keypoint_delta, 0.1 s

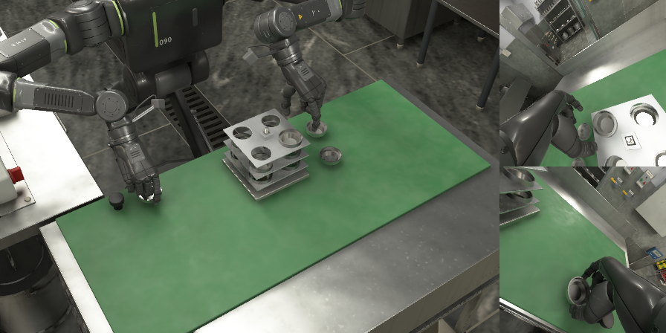R -230 1037 925, 0 100 0, 54 0 -84, 35, tips 15 12 124, 16 79 125, 6 44 68, -10 40 60, -21 39 55. L 125 901 1030, -1 100 -2, -74 1 67, 44, tips 15 -6 124, 15 -87 125, 6 -43 73, -10 -41 64, -22 -40 57. Base. Camera 1079, 1 72 70, 100 -1 0

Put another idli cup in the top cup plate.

R509476505507500486491500512t501507499i500494500m500500498r500501498l500500498 L548499544487499487489500489t500501500i500500500m500500501r500500502l500500501 B500500500
